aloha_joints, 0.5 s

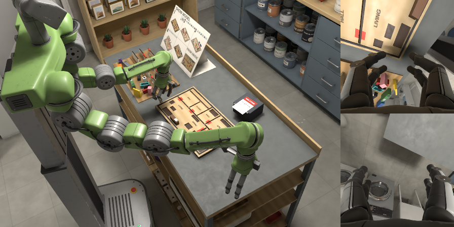R joints 26 53 27 31 121 146 55, 623 -466 298, 0 0 -100, 76 64 0, 126, tips 18 -74 147, 18 74 147, -18 74 147, -18 -74 147. L joints 8 -23 83 37 47 -132 80, 445 254 101, -15 -1 -99, -75 -65 12, 49, tips 18 33 147, 18 -32 147, -18 -32 146, -18 32 146. Torso joints 796. Base. Camera 327 -1055 1353, 8 68 -73, 97 -21 -10
[0.146, -0.408, 1.445, 0.642, 0.829, -2.306, 1.401, 0.39, 0.018, 0.033, 0.147, 0.018, -0.032, 0.147, -0.018, -0.032, 0.146, -0.018, 0.032, 0.146, 0.462, 0.933, 0.479, 0.544, 2.120, 2.554, 0.955, 1.00, 0.018, -0.074, 0.147, 0.018, 0.074, 0.147, -0.018, 0.074, 0.147, -0.018, -0.074, 0.147, 0.796, 0.000, 0.000, 0.000]

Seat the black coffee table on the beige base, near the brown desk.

[0.468, -0.164, 1.359, 0.424, 0.783, -2.434, 1.563, 0.39, 0.018, 0.033, 0.147, 0.018, -0.033, 0.147, -0.018, -0.032, 0.146, -0.018, 0.032, 0.146, 0.461, 0.936, 0.486, 0.537, 2.114, 2.561, 0.949, 1.00, 0.018, -0.074, 0.147, 0.018, 0.074, 0.147, -0.018, 0.074, 0.147, -0.018, -0.074, 0.147, 0.793, 0.000, 0.000, 0.000]
